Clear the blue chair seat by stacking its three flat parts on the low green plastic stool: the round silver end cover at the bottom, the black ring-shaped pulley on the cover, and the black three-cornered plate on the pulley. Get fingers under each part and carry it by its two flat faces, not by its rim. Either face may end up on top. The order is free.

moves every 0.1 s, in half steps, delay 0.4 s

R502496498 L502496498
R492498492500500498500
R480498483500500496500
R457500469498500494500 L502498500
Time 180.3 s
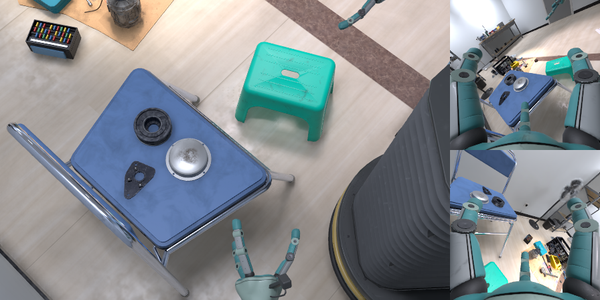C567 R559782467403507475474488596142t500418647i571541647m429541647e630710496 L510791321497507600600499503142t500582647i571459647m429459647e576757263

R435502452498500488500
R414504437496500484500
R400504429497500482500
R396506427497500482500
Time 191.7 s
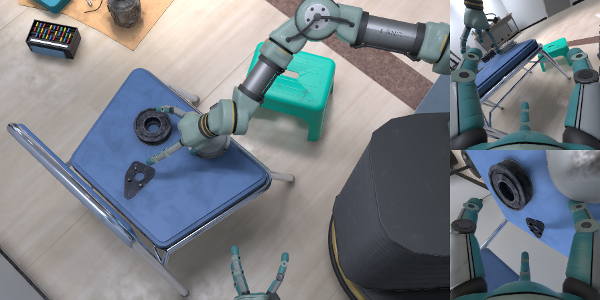C567 R460831394433574508526533409142t500418647i571541646m429541647e545753433 L510849321497507600600499503142t500582647i571459647m429459647e576815263

hold
hold
hold
hold
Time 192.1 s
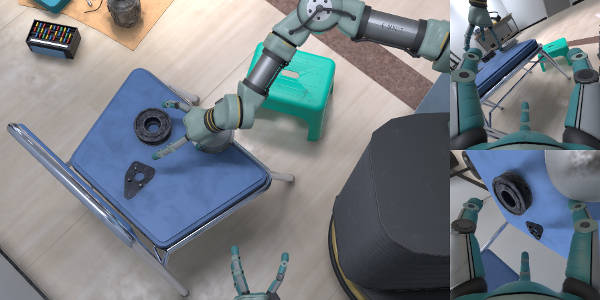C567 R462831397434574509526533409142t500418647i571541647m429541647e546753435 L510849321497507600600499503142t500582647i571459647m429459647e576815263

R498498500
hold
Ri501500499
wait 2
R502484498500500502500t500509500i493496500m507496500
R504470496502498506500t500512500i489494500m510494500
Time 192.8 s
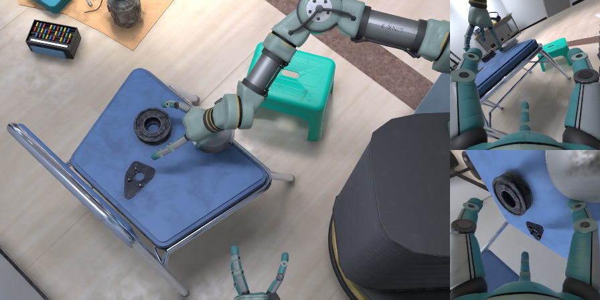C567 R462831397434574509526533409142t500418647i571541646m429541647e546753435 L510849321497507600600499503142t500582647i571459647m429459647e576815263

R514454500506494512500t500511500i489494500m510494500
R532452511511490518500t500508500i490495500m509495500
R559462532517484523500t500506500i489494500m509495500
R585478547521478525500t500505500i489494500m509495500
R600490559523474527500t500505500i490494500m509495500e555530608
R606496563523472527500t500507500i490494500m509495500
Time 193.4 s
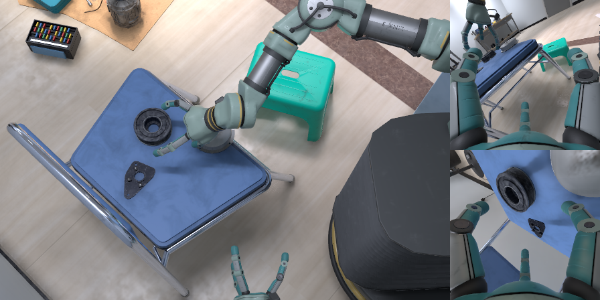C567 R463826396430571509526537411123t500430647i560534647m440535647e547750438 L510849321497507600600499503142t500582647i571459647m429459647e576815263

R606498565523474529500t500508500i489494500m509495500
R604498563523472529500t500508500i489494500m510494500e585554605
R590504557523470529500t500508500i490494500m510494500e587554595
R573514550523468527500t500508500i490494500m510494500e588556583
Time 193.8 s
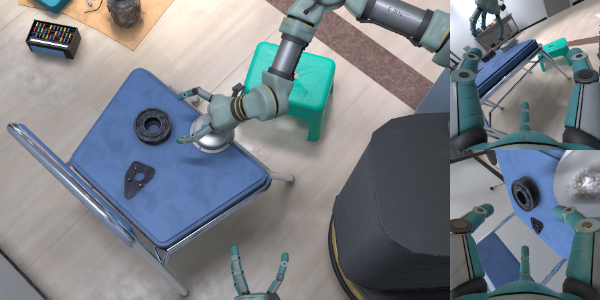C567 R475822403421560508530550419104t500436647i550528647m449530647e553750451 L510849321497507600600499503142t500582647i571459647m429459647e576815263

R549522537523466527500t500509500i496498500m510494500e572546560
R533530529523466525500t500510500i496498500m505497500e565550546
R523530523523464525500t500512500i497498500m505497500e555544534
R521532523523464525500t500508500i499499500m502499500e549532529
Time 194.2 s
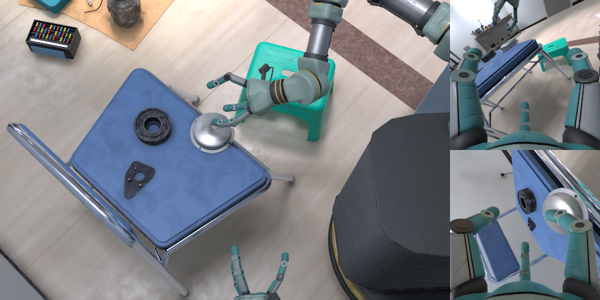C567 R493822414411545501533566433080t500446647i538522647m460523647e568759470 L510849321497507600600499503142t500582647i571459647m429459647e576815263

R521530523523462527500t500509498i487492497m514492496e541528521
R521532521523462525500t500504500i499500500m501499500e539526519
R519532521523462525500t500509498i490495497m509495497e534526515
R517532519523464525500t500501500i505503501m495503501
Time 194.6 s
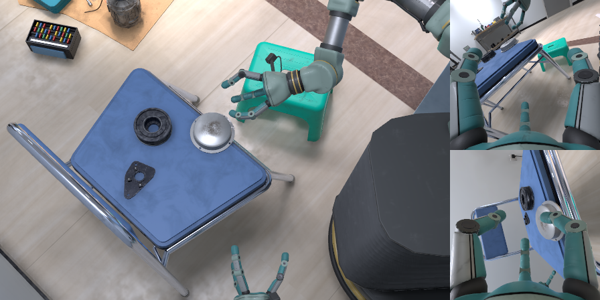C567 R500826420406532487534580451062t500458647i532518647m468519647e580768480 L510849321497507600600499503142t500582647i571459647m429459647e576815263

R514536514521462525500t500499500
R508540508519462525500t500497501
R500542502519460525500m497502501
R496546496517460525500
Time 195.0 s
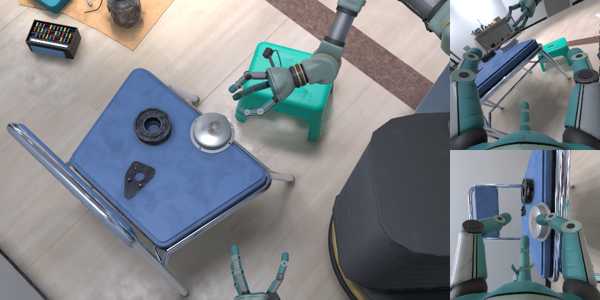C567 R503833424408520467529592473043t500468646i524514645m475514645e589773484 L510849321497507600600499503142t500582647i571459647m429459647e576815263

R492546492517460523500e465542465
R492544492515462520500
R494534494513470518500
R498524496510478514500
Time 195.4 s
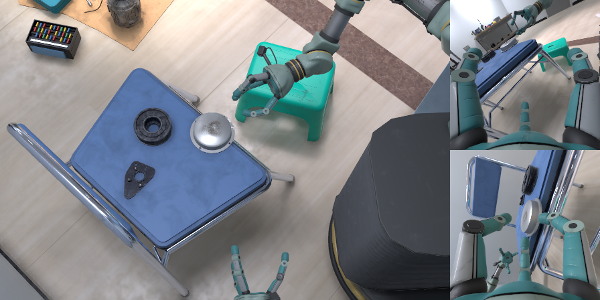C567 R504840425415511448519598491052t500465647i530517646m471517647e587778482 L510849321497507600600499503142t500582647i571459647m429459647e576815263

R500512496506488508500
hold
hold
hold
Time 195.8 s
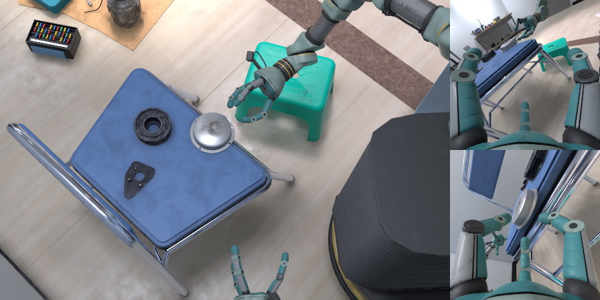C567 R503848423427507432507600503053t500465647i530517646m470517647e581785476 L510849321497507600600499503142t500582647i571459647m429459647e576815263

hold
hold
R500496498
R500494498
hold
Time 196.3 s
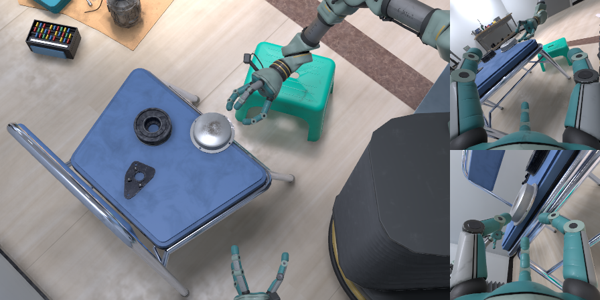C567 R503849423430507429505600504053t500465647i530517646m470517647e581785475 L510849321497507600600499503142t500582647i571459647m429459647e576815263

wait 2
R490498492
R480496485
R473496479502500500500
R471494479
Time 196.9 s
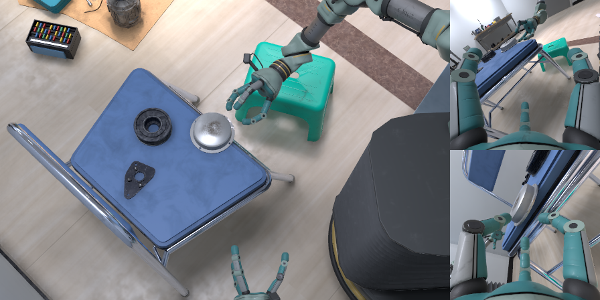C567 R503849423430507429505600504053t500465647i530517646m470517647e581785475 L510849321497507600600499503142t500582647i571459647m429459647e576815263

R473494475
R473494473
R475492473
R477492475
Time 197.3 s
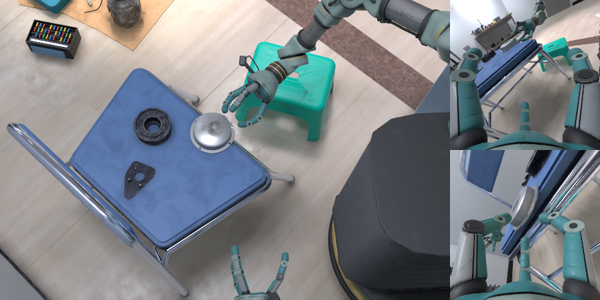C567 R499849420430507429505600505053t500465647i530517646m470517647e578786472 L510849321497507600600499503142t500582647i571459647m429459647e576815263

R481494479
R485496482
R490498486
R496496494
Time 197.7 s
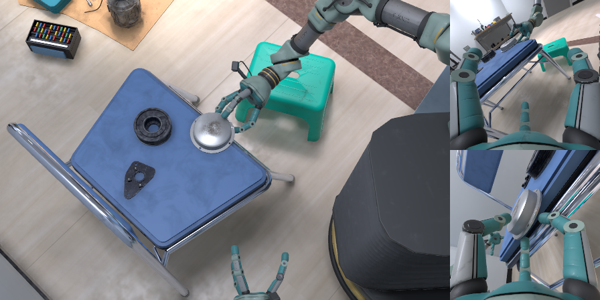C567 R494848415430507429505600505053t500465647i530517646m470517647e575786469 L510849321497507600600499503142t500582647i571459647m429459647e576815263

hold
hold
hold
Rt500504500i497498500m504498500
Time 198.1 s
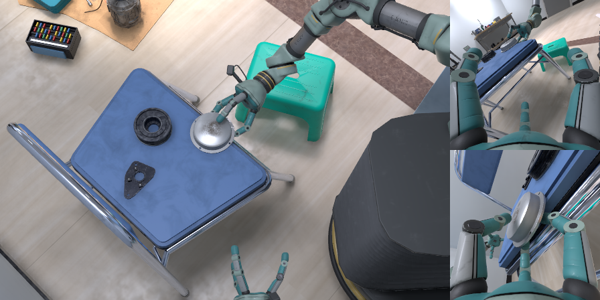C567 R492848413430507429505600505053t500465647i530517646m470517647e573787468 L510849321497507600600499503142t500582647i571459647m429459647e576815263

Rt500505500i496498500m505497500
Rt500505500i496498500
Rt500505500i496498500m505497500
Rt500505500i496498500m505497500
Rt500505500i496498500m505497500
Rt500505500i496498500m505497500
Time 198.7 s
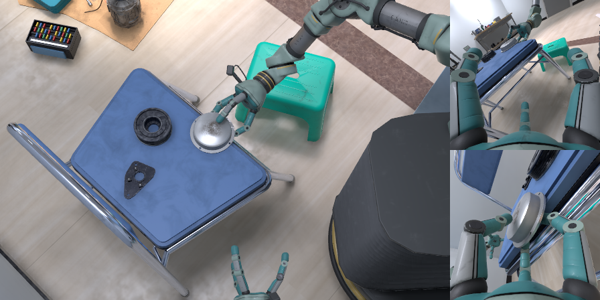C567 R492848413430507429505600505046t500469647i527516646m474515647e573787468 L510849321497507600600499503142t500582647i571459647m429459647e576815263

Rt500500499i496498500m500499500
Rt500499499i496497500
Ri496497500
Ri496497500
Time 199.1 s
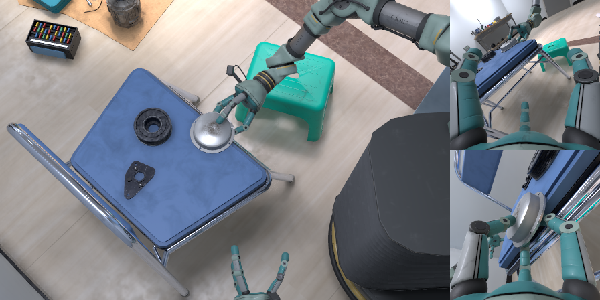C567 R492848413430507429505600505036t500474647i523514646m478513647e573787468 L510849321497507600600499503142t500582647i571459647m429459647e576815263

Ri495497500
Rt500499500i495496499
R500496498i495496499
Ri495495499
Ri499498499m502499499
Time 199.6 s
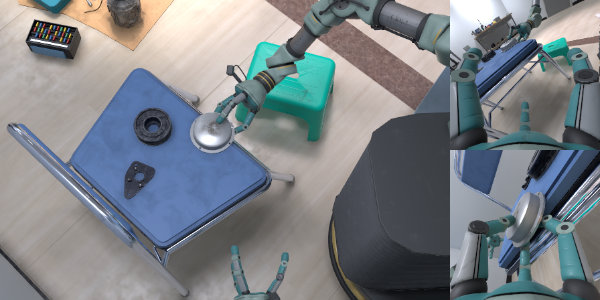C567 R492848413430507429505600505034t500473646i519512647m478513647e573787468 L510849321497507600600499503142t500582647i571459647m429459647e576815263

Rt500513495i484489490m518490491
Rt500526488i471481477m532482479
Rt500533481i464477465m537478468
Rt500533481i472478472m527480476
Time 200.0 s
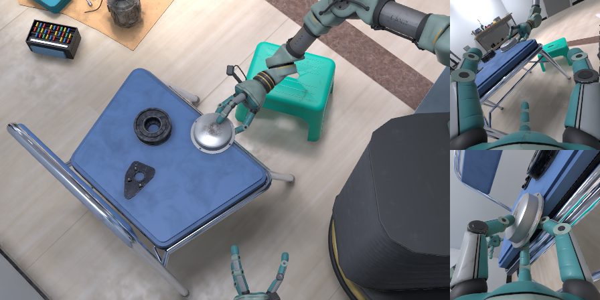C567 R492848413430507429505600505032t500472646i515510647m478512647e573787468 L510849321497507600600499503142t500582647i571459647m429459647e576815263

Rt500534480i476478475m523481479
Rm522480480
Rt500533481
hold
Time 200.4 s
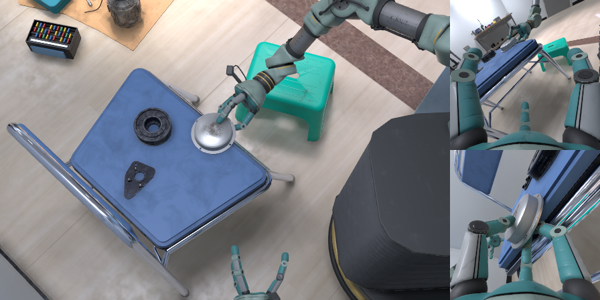C567 R492848413430507429505600505015t500474645i504508641m493509641e573787467 L510849321497507600600499503142t500582647i571459647m429459647e576815263

Ri477477475m521479479
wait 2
R504484502i477476475m521478480
R510472506
R521462521
R537460535i479475476m525481477
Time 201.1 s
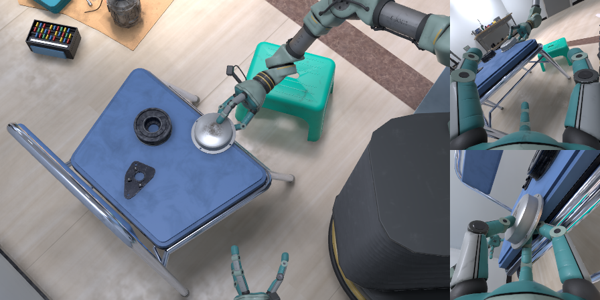C567 R492848413430507429505600505015t500474645i504509642m493509641e573787467 L510849321497507600600499503142t500582647i571459647m429459647e576815263

R556472558
R570488572
R570508582498506500500
R558524582498516498500
